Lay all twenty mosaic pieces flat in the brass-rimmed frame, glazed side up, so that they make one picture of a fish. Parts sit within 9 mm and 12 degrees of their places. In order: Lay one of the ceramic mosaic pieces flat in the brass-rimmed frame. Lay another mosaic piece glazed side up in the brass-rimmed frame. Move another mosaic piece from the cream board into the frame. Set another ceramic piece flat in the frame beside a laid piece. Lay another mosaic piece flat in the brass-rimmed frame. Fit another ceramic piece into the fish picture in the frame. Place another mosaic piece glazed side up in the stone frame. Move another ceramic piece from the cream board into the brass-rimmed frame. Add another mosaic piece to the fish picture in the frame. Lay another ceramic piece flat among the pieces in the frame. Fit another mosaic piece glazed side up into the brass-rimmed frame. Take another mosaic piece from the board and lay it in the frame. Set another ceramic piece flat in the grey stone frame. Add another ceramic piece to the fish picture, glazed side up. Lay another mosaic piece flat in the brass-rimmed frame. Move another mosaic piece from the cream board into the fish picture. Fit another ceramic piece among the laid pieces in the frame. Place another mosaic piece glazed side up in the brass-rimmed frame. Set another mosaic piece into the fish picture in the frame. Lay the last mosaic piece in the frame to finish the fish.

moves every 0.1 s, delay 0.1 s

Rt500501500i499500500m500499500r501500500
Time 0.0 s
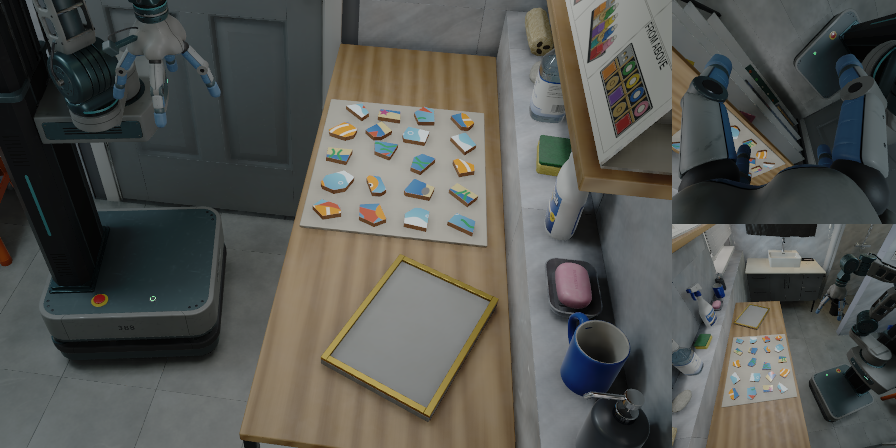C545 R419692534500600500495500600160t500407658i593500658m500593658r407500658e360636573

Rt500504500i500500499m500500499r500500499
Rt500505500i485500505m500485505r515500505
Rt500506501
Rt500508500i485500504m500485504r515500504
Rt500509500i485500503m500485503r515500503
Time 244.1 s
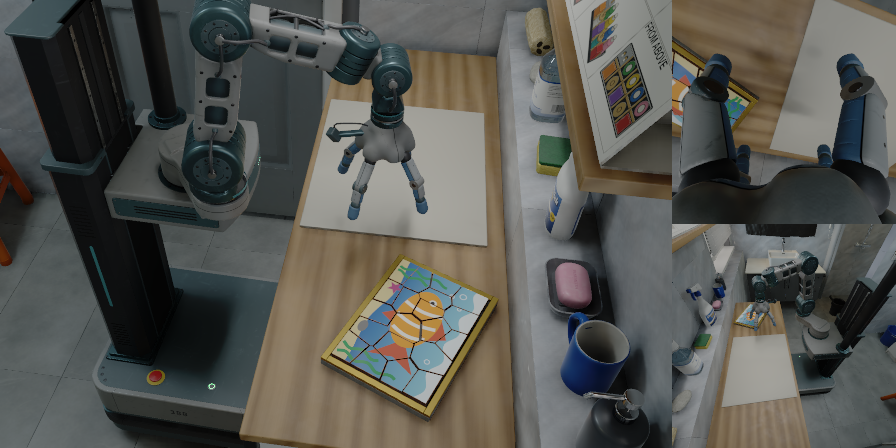C545 R526723504500600499561500579160t500406658i594500657m500593658r406500657e456636498

R511500556
R509500545
R507499533
R505499521
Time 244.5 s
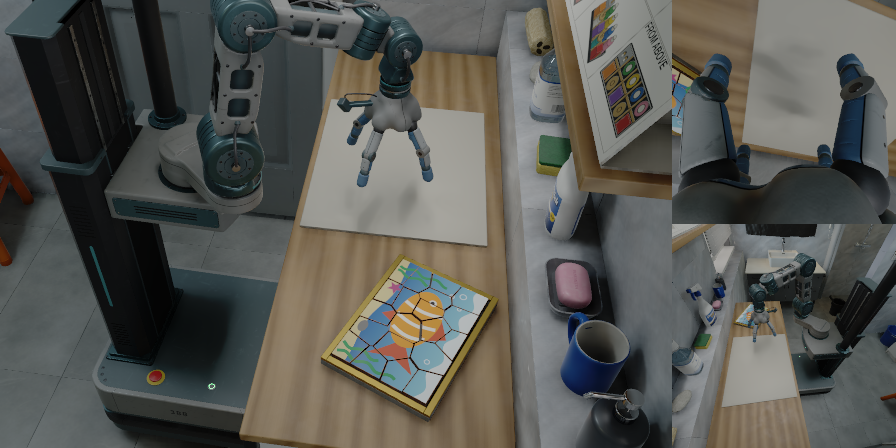C545 R530723526500600499561500580160t500406658i594500657m500593658r406500657e464636506

R503500512
R501500505
hold
R500500500
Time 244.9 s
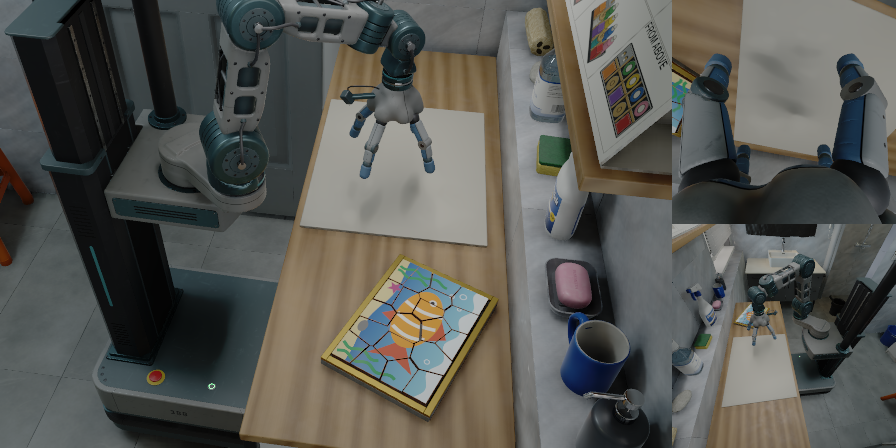C545 R531723531500600500560500580160t500406658i594500657m500593658r406500657e466636508

hold
hold
hold
hold
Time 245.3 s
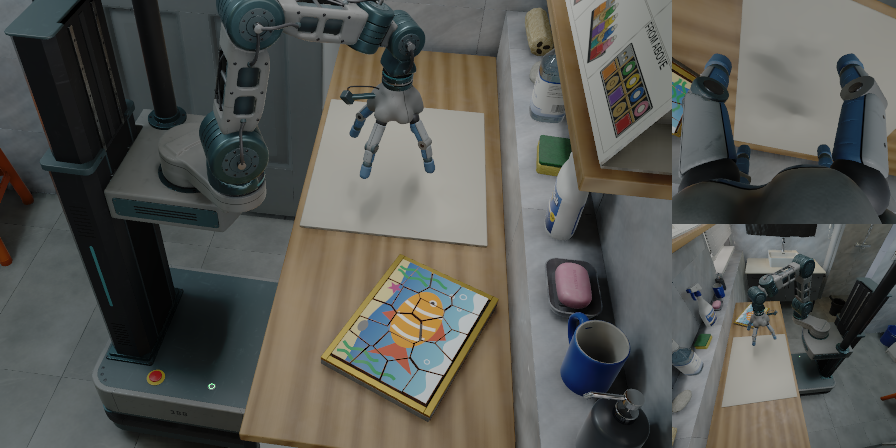C545 R531723531500600500560500580160t500406658i594500657m500593658r406500657e466636508

hold
hold
hold
hold
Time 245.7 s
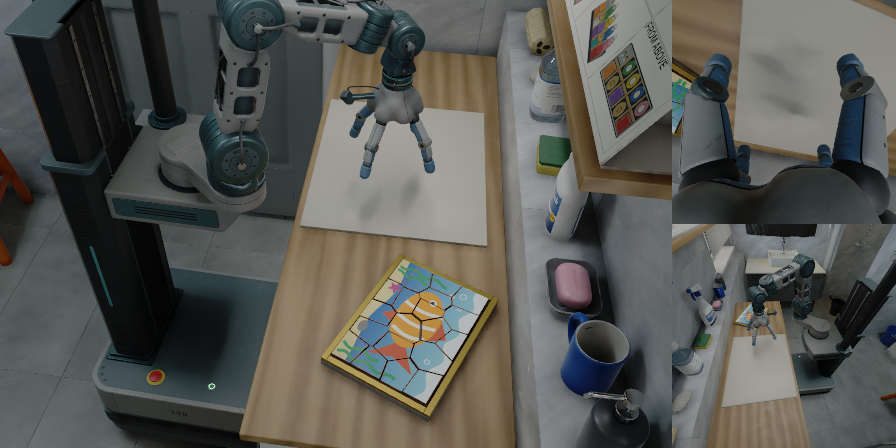C545 R531723531500600500560500580160t500406658i594500657m500593658r406500657e466636508

hold
hold
hold
hold
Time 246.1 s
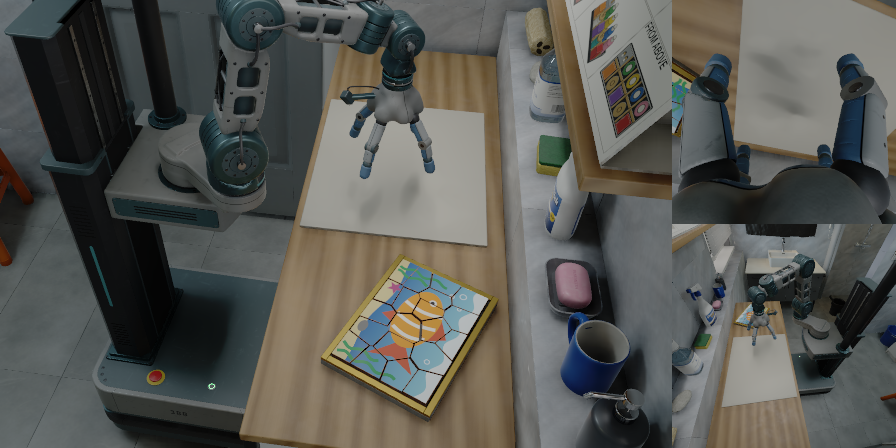C545 R531723531500600500560500580160t500406658i594500657m500593658r406500657e466636508

hold
hold
hold
hold
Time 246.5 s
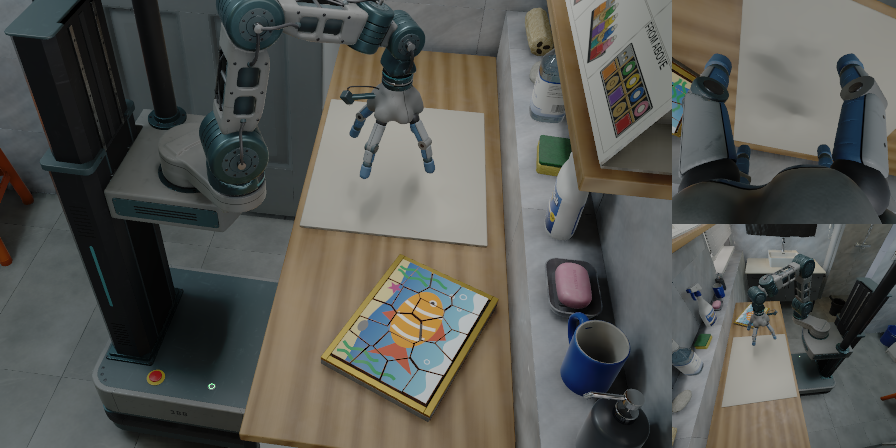C545 R531723531500600500560500580160t500406658i594500657m500593658r406500657e466636508

done
